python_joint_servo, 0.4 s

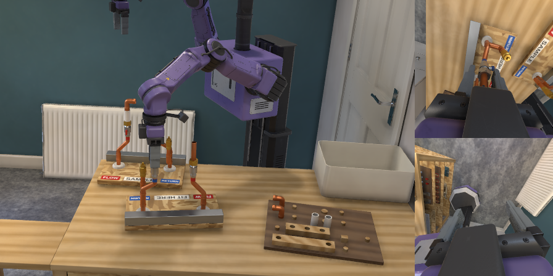R joints 163 -16 -48 88 60 -112 -7, 421 -409 422, 0 0 -100, 0 -100 0, 94. L joints 121 -5 -49 60 72 -94 -27, 603 433 209, 0 0 -100, -29 -96 0, 38. Torso joints 692. Base. Camera 1100 1671 878, -44 -80 -41, -89 46 4
right.servo_j([2.841, -0.286, -0.830, 1.532, 1.053, -1.960, -0.130])
right.gripper.move(0.094)
left.servo_j([2.116, -0.090, -0.860, 1.047, 1.257, -1.641, -0.474])
left.gripper.move(0.038)
torso.move(0.692)
base.move(0.000, 0.000, 0.000)

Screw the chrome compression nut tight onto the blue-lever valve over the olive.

right.servo_j([2.842, -0.284, -0.830, 1.528, 1.054, -1.965, -0.126])
left.servo_j([2.092, -0.106, -0.910, 1.041, 1.316, -1.669, 0.630])
torso.move(0.690)
